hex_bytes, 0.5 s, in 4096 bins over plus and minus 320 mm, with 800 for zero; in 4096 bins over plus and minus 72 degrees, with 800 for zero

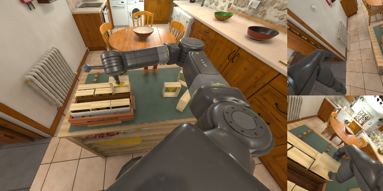R -138 376 436, -2 99 16, -14 -16 98, 41, tips 15 18 124, 24 74 125, 6 73 125, -10 41 58, -20 38 56. L -624 73 29, 1 100 0, 61 0 -79, 96, tips 15 12 123, 21 -106 124, 4 -106 125, -13 -107 122, -28 -104 102. Base. Head -38 50. Camera 604, 0 77 64, 100 0 0

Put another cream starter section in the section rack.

8027D8849800800800BAA8008008008008008008008008008008008008008008007FE7FF801800800800000800800800800800800800800800800800800800800800800800800800800
